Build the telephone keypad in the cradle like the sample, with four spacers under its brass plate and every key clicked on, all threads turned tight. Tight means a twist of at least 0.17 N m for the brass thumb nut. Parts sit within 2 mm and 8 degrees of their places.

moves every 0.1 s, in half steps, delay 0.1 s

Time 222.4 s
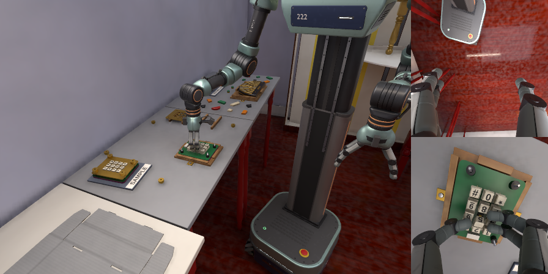C533 R482648470500600499492499400024t500479629i512520631m488520631e538579525 L615629398500600500586500448126t500575645i512426647m488426647e672576454

Ri500495500m500495500
Rt500503500i500495500m500495500
Rt500503500i500495500m500495500
Ri500495500m500495500
Rt500503500i500495500m500495500
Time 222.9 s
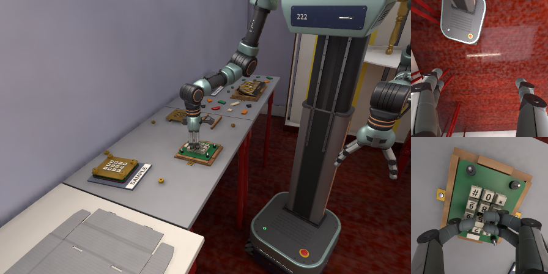C533 R482648470500600499492499400011t500485629i512512631m488513631e538579525 L615629398500600500586500448126t500575645i512426647m488426647e672576454

Rt500499500i500495500m500499500
Ri500495500
Rt500500499i500497500m500498499
Rt500503499i500500499m500497498
Ri500500499
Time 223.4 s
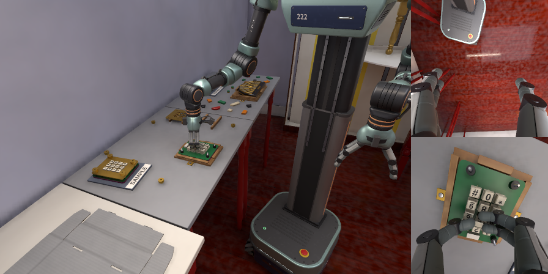C533 R482648470500600499492499400007t500485629i512506631m488511631e538579525 L615629398500600500586500448126t500575645i512426647m488426647e672576454

Rt500504499m500496498
hold
hold
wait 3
R500496502
R500492502
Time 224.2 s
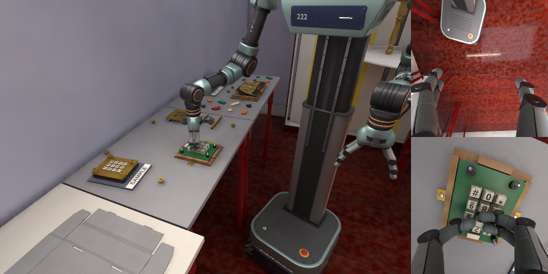C533 R482648470500600499492499400007t500485630i512507630m488512631e538579525 L615629398500600500586500448126t500575645i512426647m488426647e672576454

R502486500
R502480500
R502476502
R502472500
R504474501
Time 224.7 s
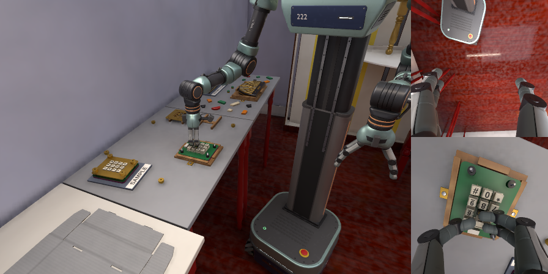C533 R481644470500600499492499400007t500485630i512507630m488512631e538579526 L615629398500600500586500448126t500575645i512426647m488426647e672576454

R502482502
R502490502
hold
hold
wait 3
R507498506498500498500
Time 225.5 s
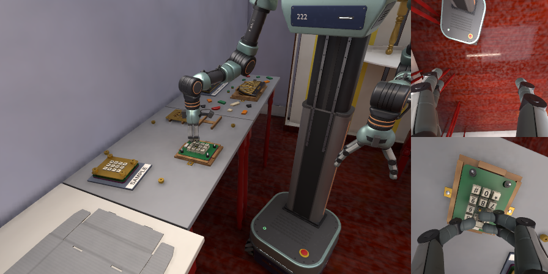C533 R482640470500600499492499400007t500485630i512507630m488512631e537578527 L615629398500600500586500448126t500575645i512426647m488426647e672576454

R513496513497500493500
R521496523494500488500
R530498529493500484500
R539498537490500479500
R543498545487500477500
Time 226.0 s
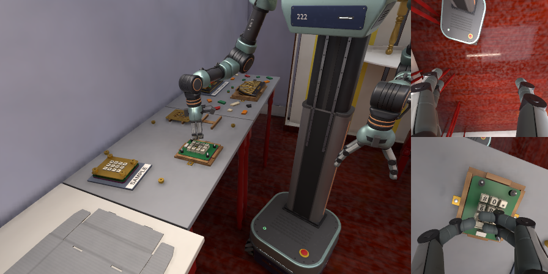C533 R487640475510599495491496400007t500485630i512507630m488512631e536577534 L615629398500600500586500448126t500575645i512426647m488426647e672576454

R546498549485500474500
R550498550486498470500
R552500551487498468500
R552504551485500468500
R547510547485500468500
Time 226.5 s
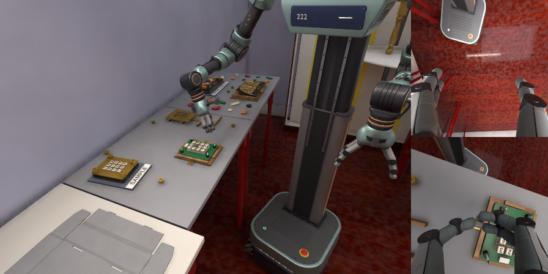C533 R501640488536592482490485402007t500485630i512507630m488512631e533568553 L615629398500600500586500448126t500575645i512426647m488426647e672576453

R543516545485500468500
R540520540487500468500
R532522530488500471500
R524524522487500475500
R515522514488500479500
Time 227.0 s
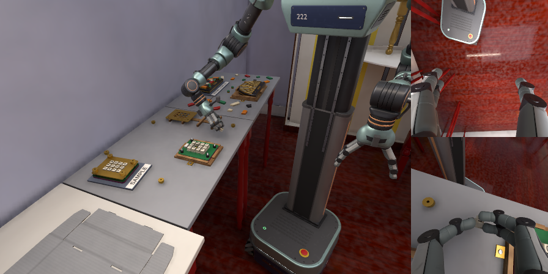C533 R512645498560574471484476404007t500485630i512507630m488512631e532565559 L615629398500600500586500448126t500575645i512426647m488426647e672576453

R507522506491500484500
R502518500494500488500
R502512500498498491500
R504508499
R502508498500500500500
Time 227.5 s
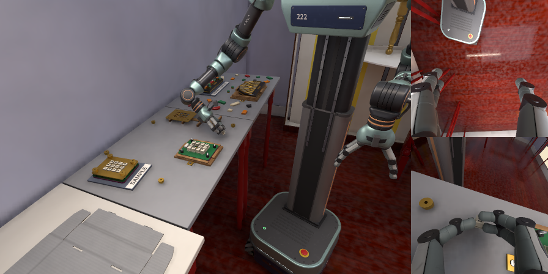C533 R513650499569564467481472406007t500485630i512507630m488512631e531569550 L615629398500600500586500448126t500575645i512426647m488426647e672576454

R502510500
R502510500
R502510500
R500508500
R500506500
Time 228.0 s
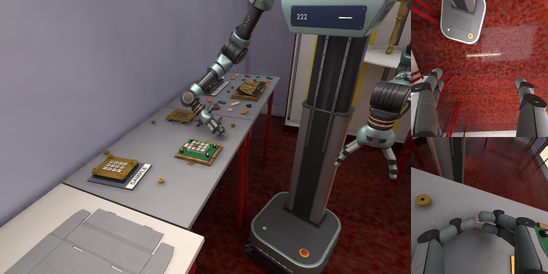C533 R513653500569564467480472406007t500485630i512507630m488512631e531570548 L615629398500600500586500448126t500575645i512426647m488426647e672576454

R502504500
R502502500
hold
hold
hold
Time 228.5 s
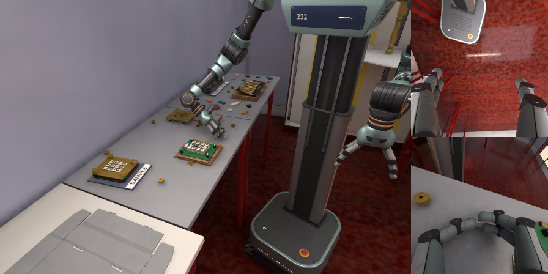C533 R513654499569564467480472406007t500486630i512507630m488512631e531570547 L615629398500600500586500448126t500575645i512426647m488426647e672576454

Rt500501499m500498499
Rt500501500m500499500
Rt500498500i500502500m500502500
Rt500497500i500503500m500503500
Rt500495500i500505500m500505500
Rt500490501i500514500m500510499
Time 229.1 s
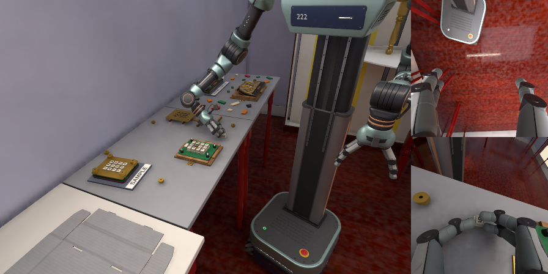C533 R513654499569564467480472406010t500484630i512508630m488514632e531570547 L615629398500600500586500448126t500575645i512426647m488426647e672576454

Rt500490500i500516501m500511500
Rm500509499
Rt500497499
Rt500499500i500503500
hold
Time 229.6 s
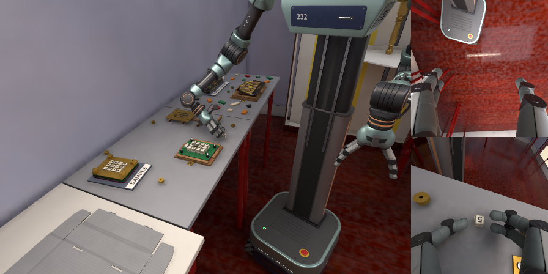C533 R513654500569564467480472406034t500474629i512525631m488525631e531570547 L615629398500600500586500448126t500575645i512426647m488426647e672576454

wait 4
R502496500
hold
hold
R502496500
R502492500
R502486500
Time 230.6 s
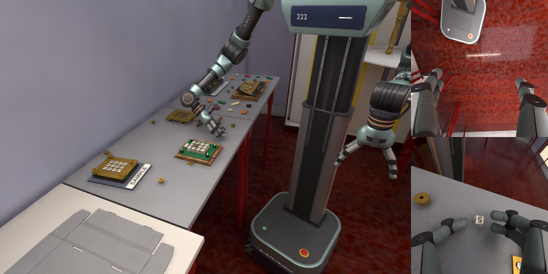C533 R513654500569564467481472406035t500474630i512525631m488525631e531570548 L615629398500600500586500448126t500575645i512426647m488426647e672576454

R502480500
R502480500502502502500
R502482500505506505500
R502484502511512513500
R502486502518516518500
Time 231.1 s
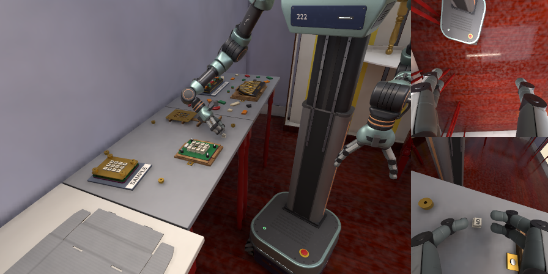C533 R513649500567566467479474406035t500474630i512525631m488525631e532568553 L615629398500600500586500448126t500575645i512426647m488426647e672576454

R502488502523522524500
R502492500528528529500
R502494500530530531500
R500496500531534536500
R500496498531534536500
